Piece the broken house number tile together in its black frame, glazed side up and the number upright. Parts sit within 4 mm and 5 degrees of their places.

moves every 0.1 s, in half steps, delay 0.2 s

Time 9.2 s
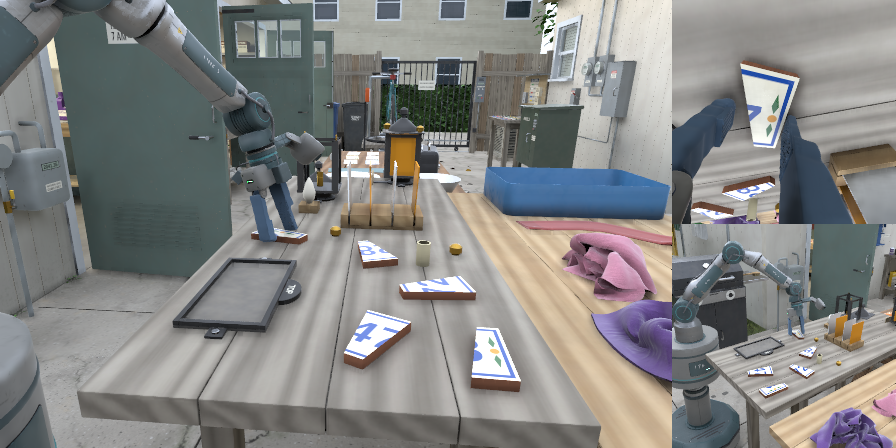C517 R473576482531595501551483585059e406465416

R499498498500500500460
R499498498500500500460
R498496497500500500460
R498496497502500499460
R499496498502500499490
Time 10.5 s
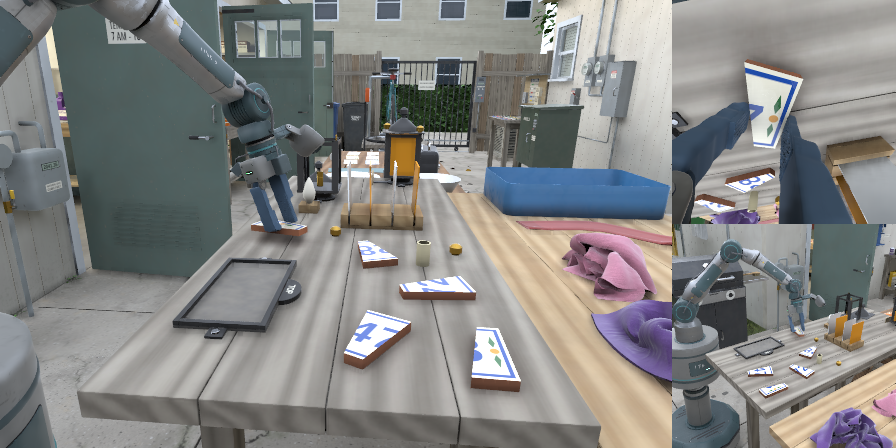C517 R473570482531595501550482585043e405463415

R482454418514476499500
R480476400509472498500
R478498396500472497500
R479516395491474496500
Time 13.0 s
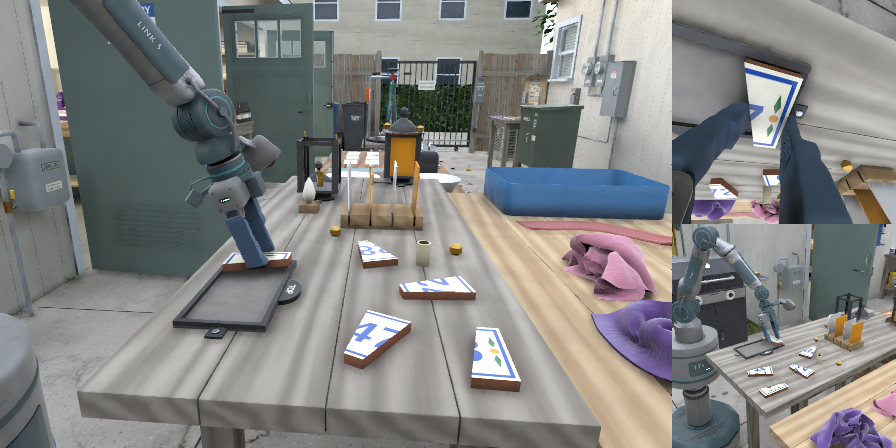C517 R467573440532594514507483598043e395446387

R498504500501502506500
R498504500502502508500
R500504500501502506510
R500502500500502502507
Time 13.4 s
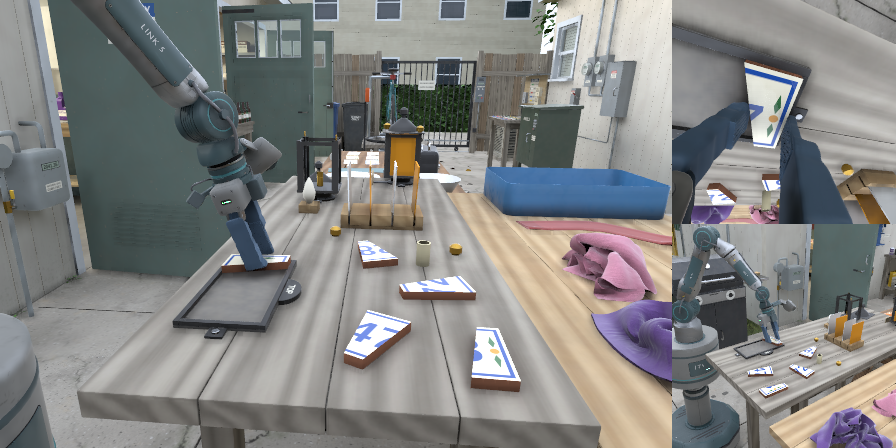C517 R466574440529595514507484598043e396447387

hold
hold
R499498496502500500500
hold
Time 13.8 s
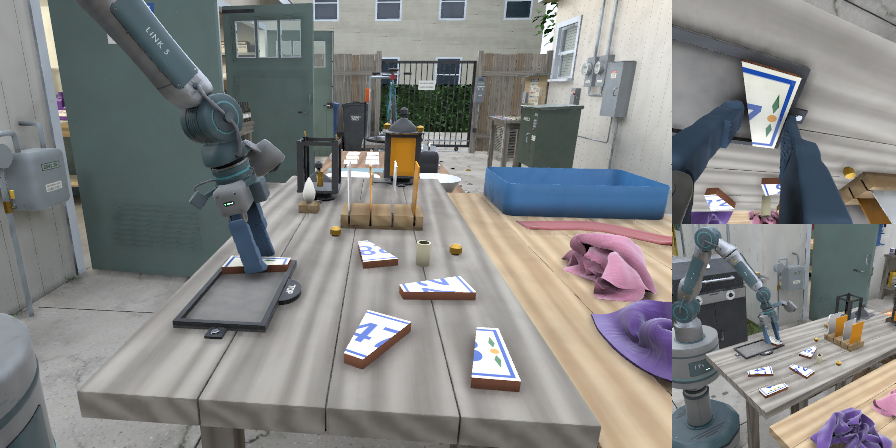C517 R467575441527595513508484598050e397447388

hold
hold
R498492498
R498484498500500500515
R499468496500498500500
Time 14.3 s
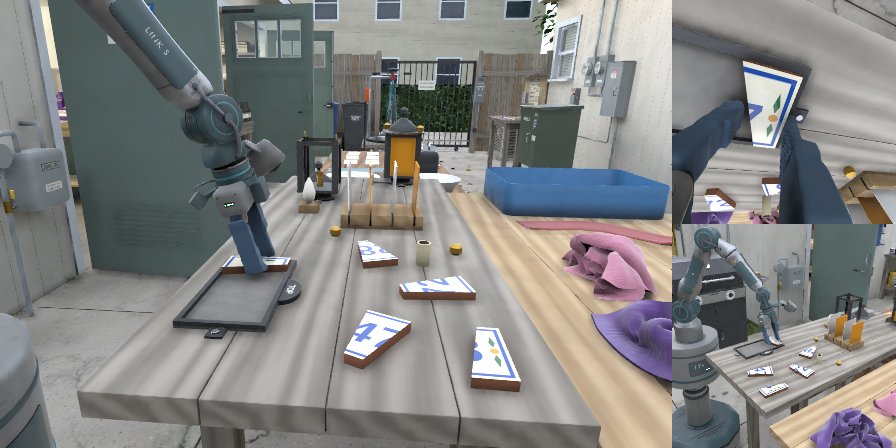C517 R467575440527595514508483598050e397447388

R505454487500492500500
R520446461498478498500
R539446436493464495500
R553458410487450490500
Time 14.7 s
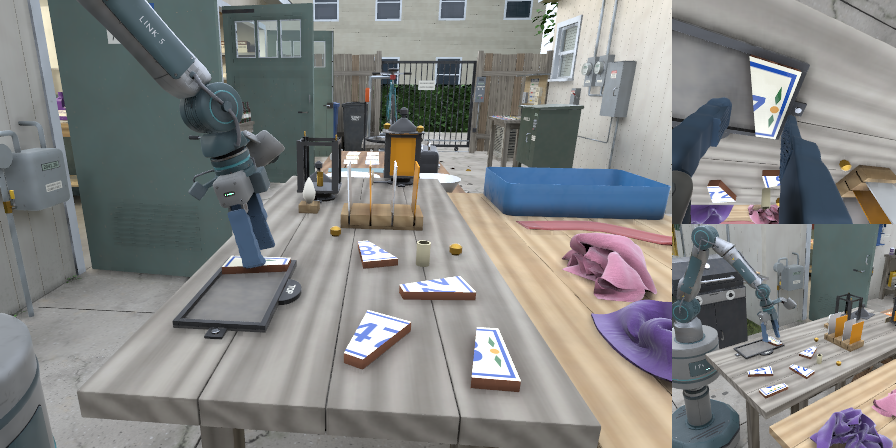C517 R467570439527595515505483598065e395445385

R562474393481440485500
R566488385475436484500
R567496382472436487500
R567504383470434494500
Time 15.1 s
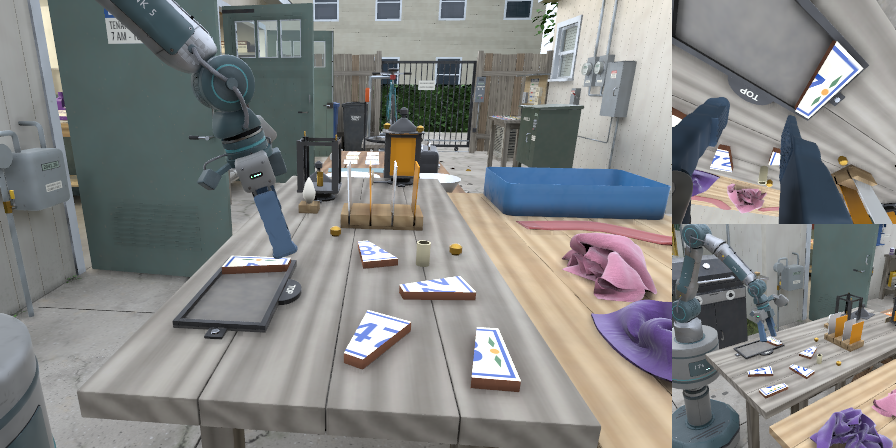C517 R478561422528595516470492595065e393443376

R566510383470434502500
R561520382474434520500
R555528387478436539500
R543532408487446549500
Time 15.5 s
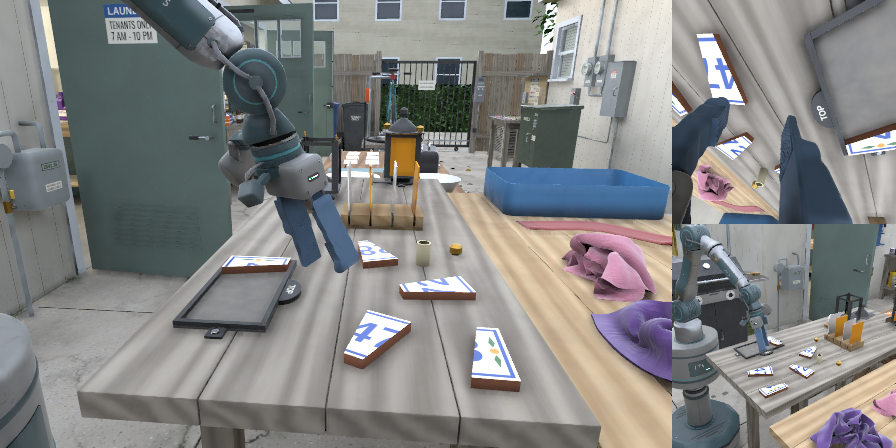C517 R493562398526596511429511569065e401445370

R526528434494460548500
R512518464497478532500
R502508486497492512500
hold
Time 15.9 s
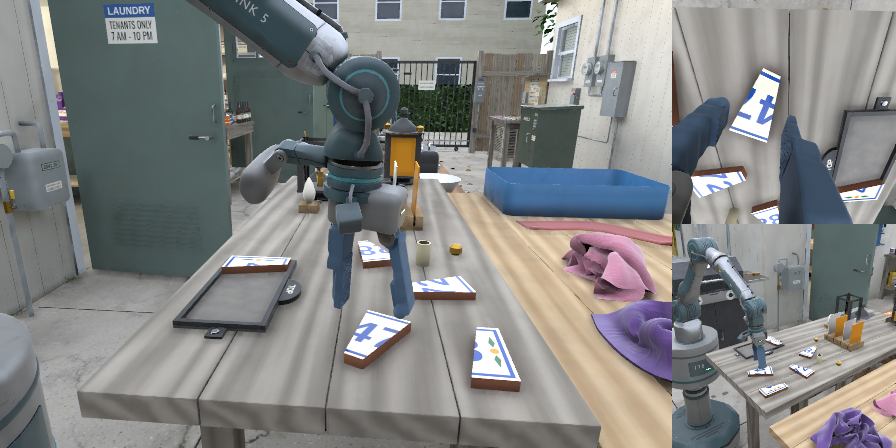C517 R502568378491599507407489535065e425458366

hold
R498500501500500500500
hold
hold
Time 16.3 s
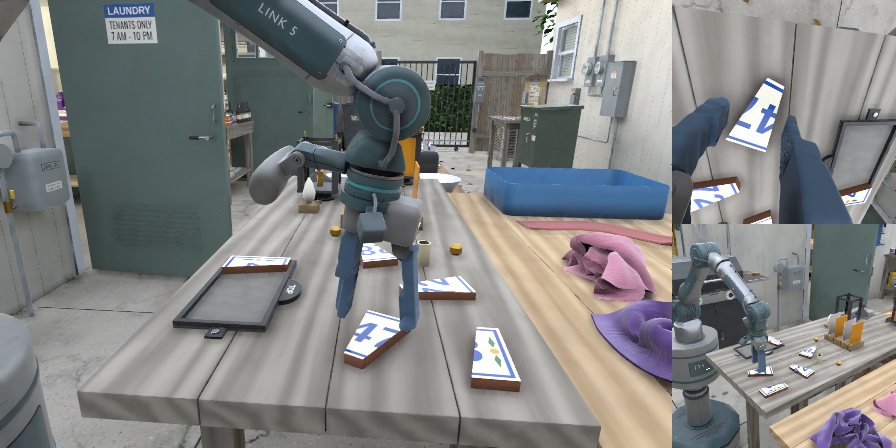C517 R503569376485599505407484532065e429461366

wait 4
R498498501
hold
hold
hold
R502504499
R506512500
R506524500500502500500
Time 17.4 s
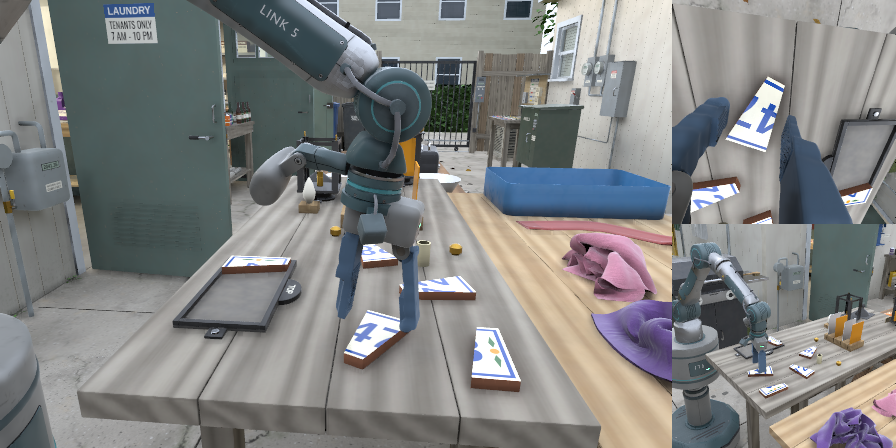C517 R503569377485599505407484532065e429461366

R504530500
R503526501
R500516500
hold
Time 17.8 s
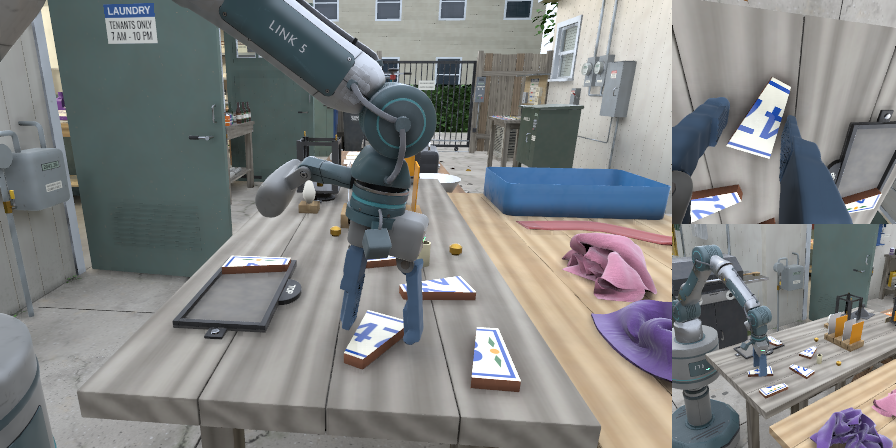C517 R504573377484599505407484532065e432463366

R497500499
hold
hold
hold
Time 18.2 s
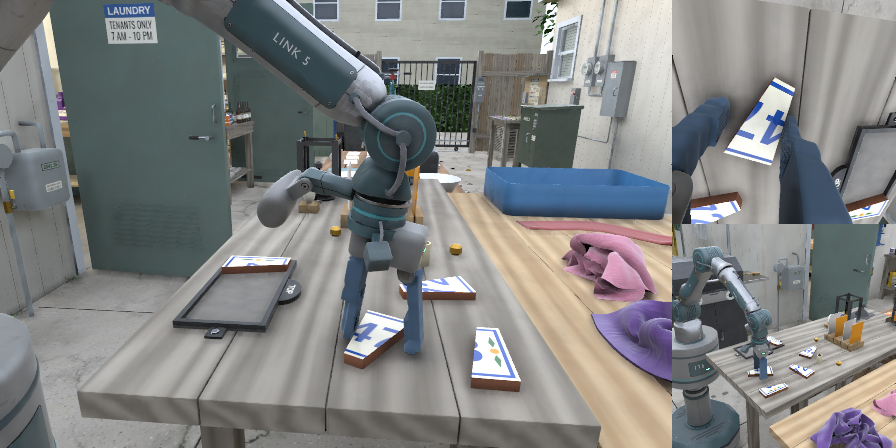C517 R505577377484599505407484532065e433464366

R499498498500500500460
R499498498500500500460
R497498499500500500460
hold
R498496501499500498460
R498496501500500500490
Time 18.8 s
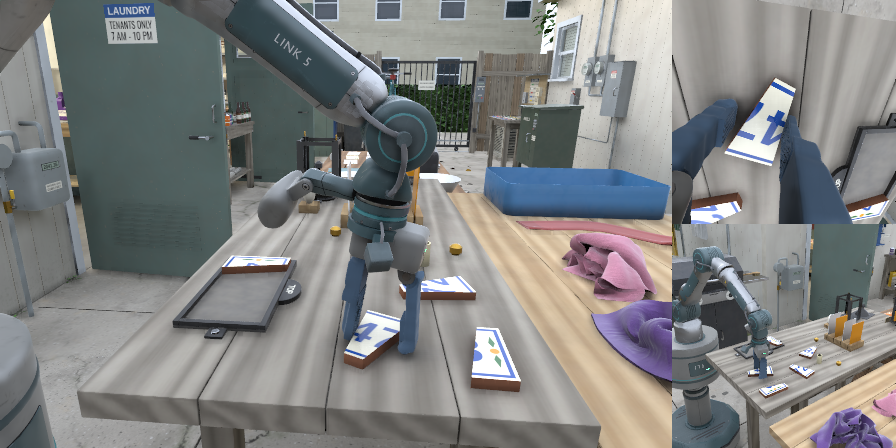C517 R505577377484599505407484532048e433464366

R497494499500500500490
R499490498500500500490
R497476499
R498456501
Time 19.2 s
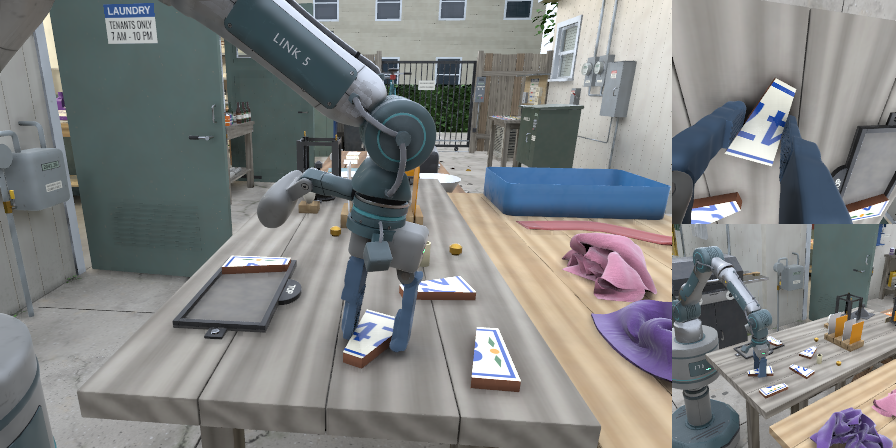C517 R505577377485599505407484532048e433464366

R492440508501506491500
R483434521501514478500
R464438542502528464500
R444448565507546457500
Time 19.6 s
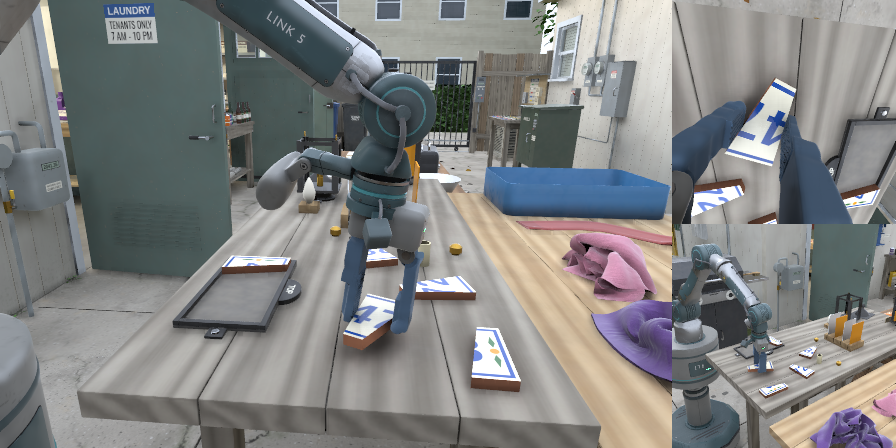C517 R504569378487599505407486534048e429461366

R429466582513556463500
R420484590517560481500
R417502591520560498500
R416512592522560507500
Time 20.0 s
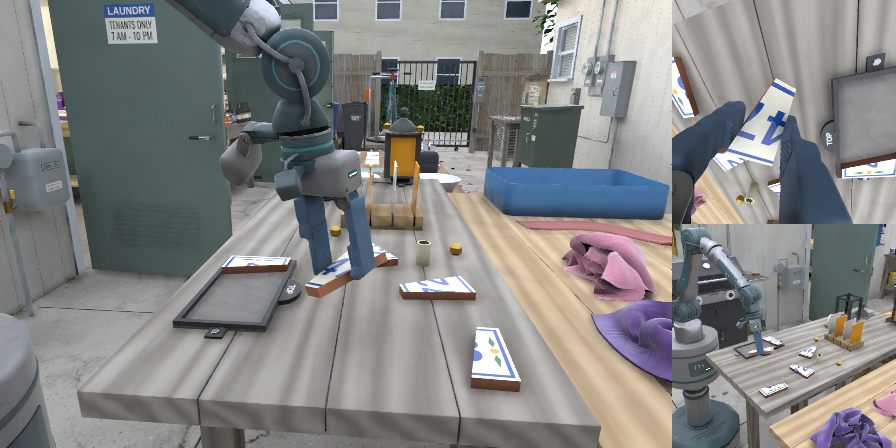C517 R494559390517598508421509561048e403446369

R413522591521558518500
R408530591517558533500
R417536581513552539500
R431534565507540540500
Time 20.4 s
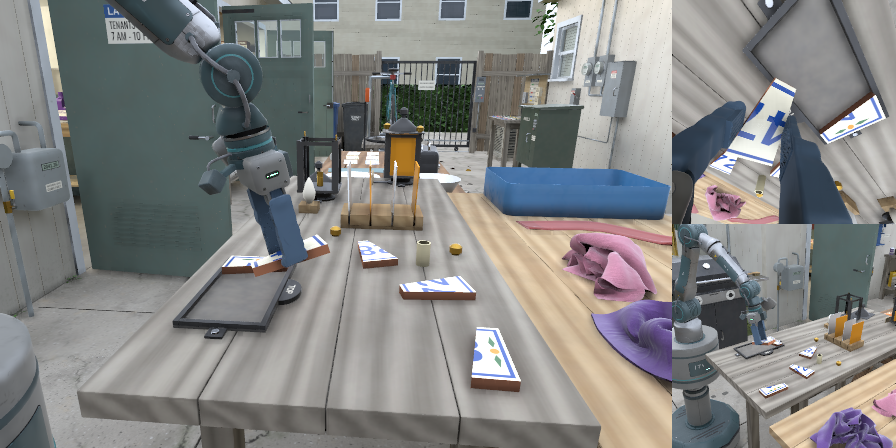C517 R476561410519597514456496590048e393443372

R454524543505526531500
R476514520502512516500
R492504504
hold
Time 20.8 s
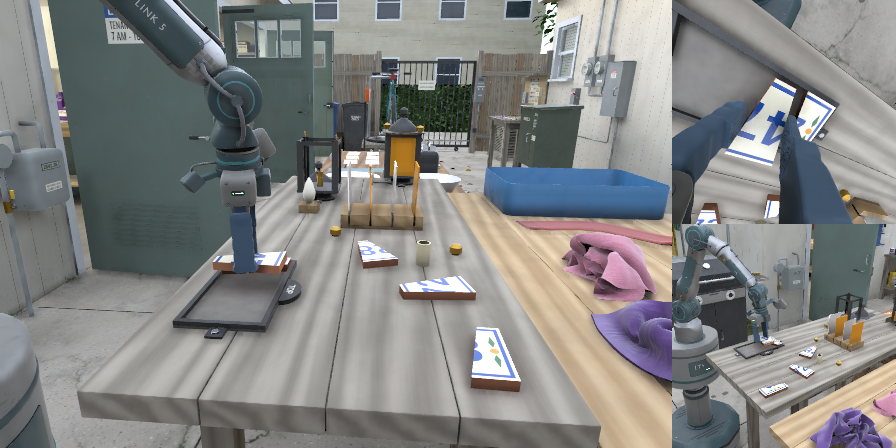C517 R461569424498599516488484598048e398445378

hold
hold
hold
R500504512500500504500
R501512522500500508500
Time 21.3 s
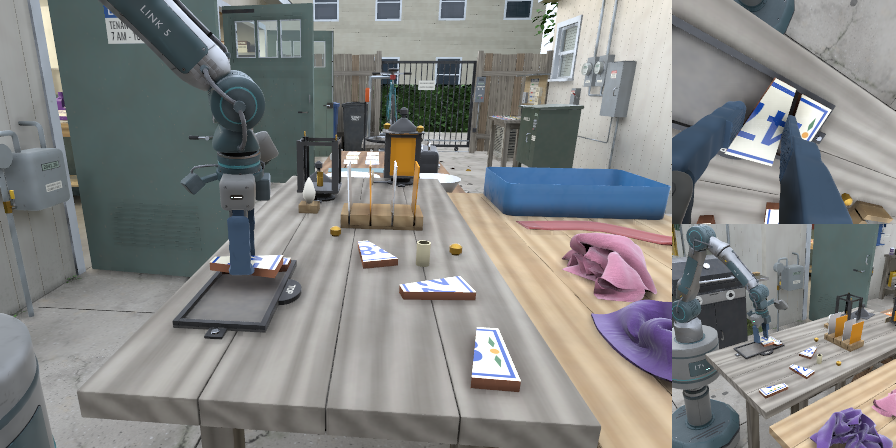C517 R460569425496599517490483598048e399445379

R501516522
R502512514
R498508506
R500506502
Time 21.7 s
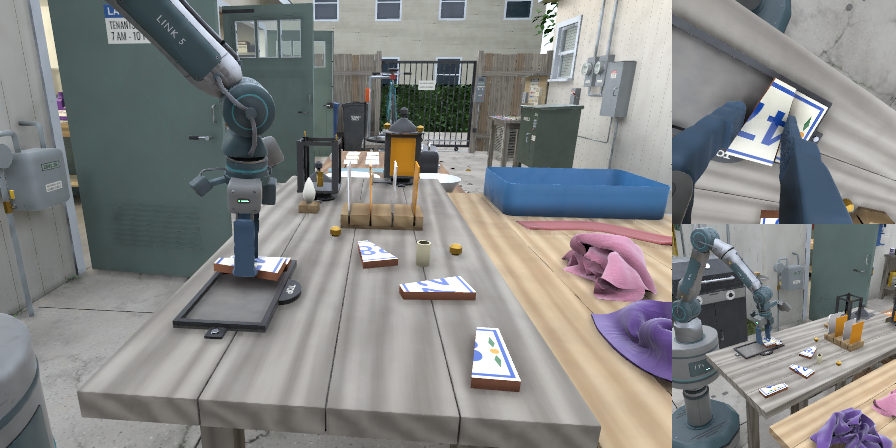C517 R461572428492598516490483598048e403448382

R502504500
R504500500
R502500500504500496500
R500502498508500490500
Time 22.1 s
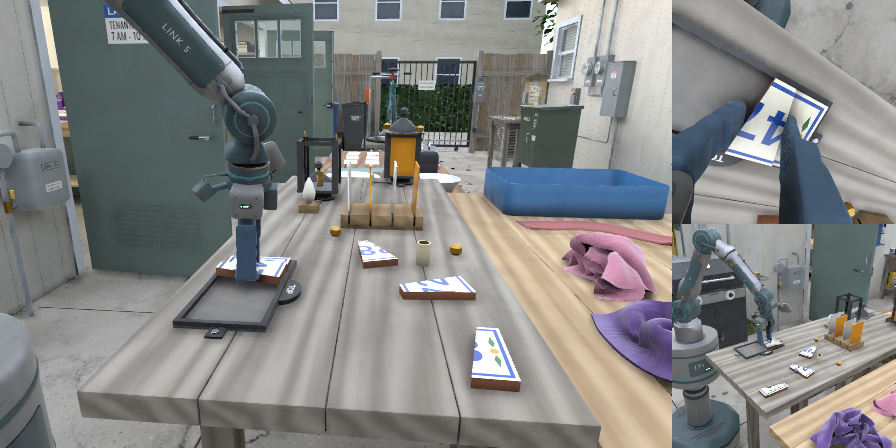C517 R461574430493598517490483598048e404448383

R500502498510500488500
R498500498508500490510
R498500498504500496507
hold
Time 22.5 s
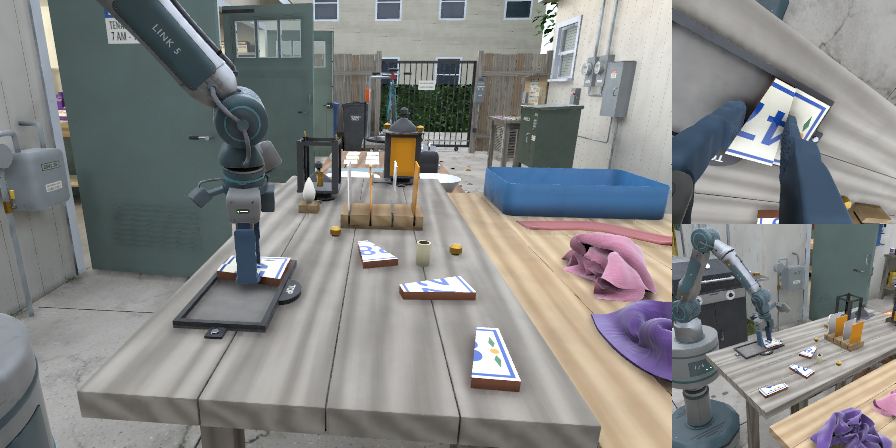C517 R462575430498598522489478597048e403447382

hold
hold
hold
R498496498
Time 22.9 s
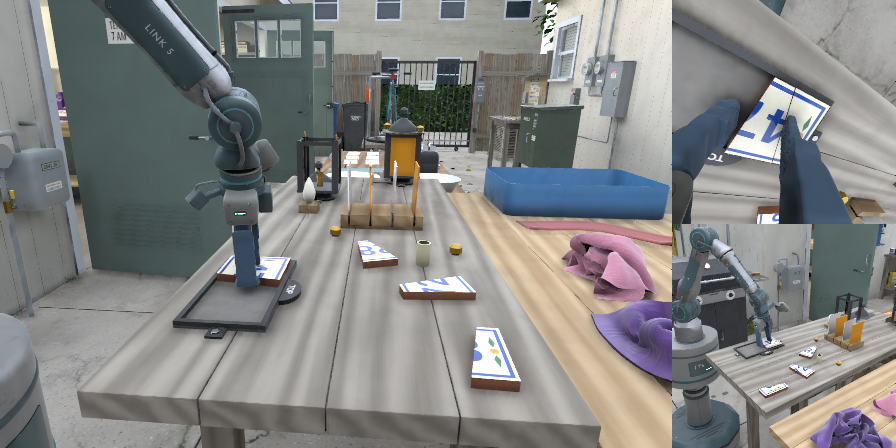C517 R462575430499597524489476597055e402447381

R498488498500500498508
R500472498500498498500
R504456496500492494500
R522448490496476482500
R542448485491456470500
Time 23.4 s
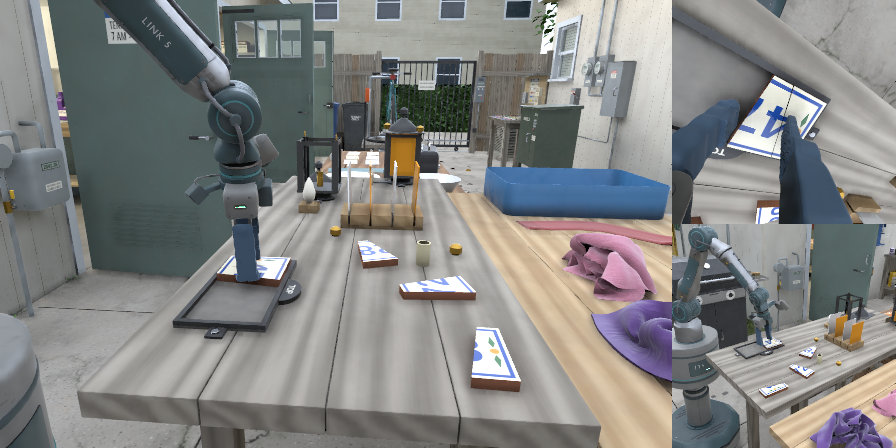C517 R462571430500597523488477596059e400446380

R566460480484432456500
R581474474478416448500
R589486472475410446500
R591492472472408450500
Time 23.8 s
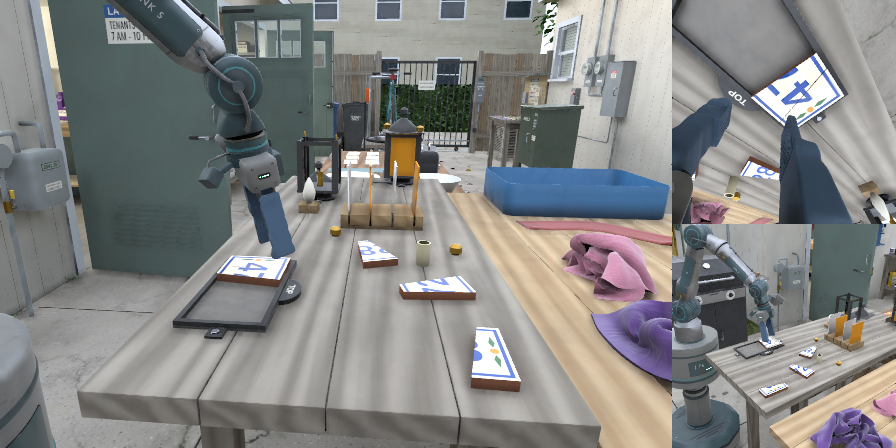C517 R473562426517597519447493585063e395444377

R591496472467406460500
R588496471464406468500
R586498470459408475500
R585498469457410476500
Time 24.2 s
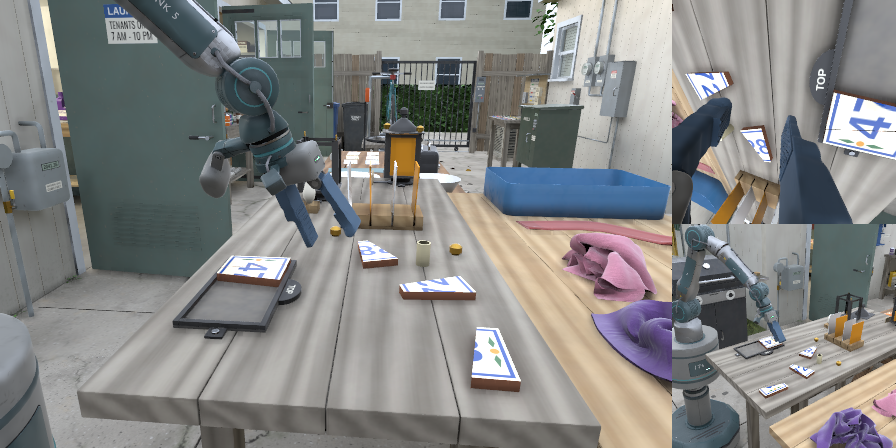C517 R493561421536592517409530529063e399445377

R585498471455410483500
R584500471454408491500
R583506471452406505500
R579512469447406520500
